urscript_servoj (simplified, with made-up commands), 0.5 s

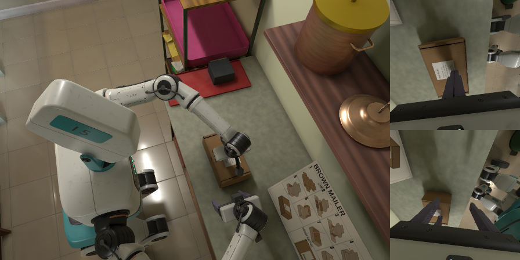R joints 116 58 -108 103 -55 75 -52, 443 -191 147, -2 45 -89, -100 -3 1, 94. L joints 114 -10 -118 59 -58 89 151, 495 -15 104, -1 22 -97, -100 -3 1, 0. Torso joints 204. Base. Camera 229 -395 1215, 15 43 -89, 96 -29 2
right: servoj([2.0278, 1.0164, -1.8880, 1.7898, -0.9565, 1.3016, -0.9115])
right: rq_move(67)
left: servoj([1.9931, -0.1720, -2.0621, 1.0260, -1.0160, 1.5565, 2.6299])
left: rq_move(255)
set_torso([0.204])
set_base([0.000, 0.000, 0.0000])

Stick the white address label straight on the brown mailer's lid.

left: servoj([1.9921, -0.1712, -2.0630, 1.0289, -1.0180, 1.5530, 2.6320])
left: rq_move(225)
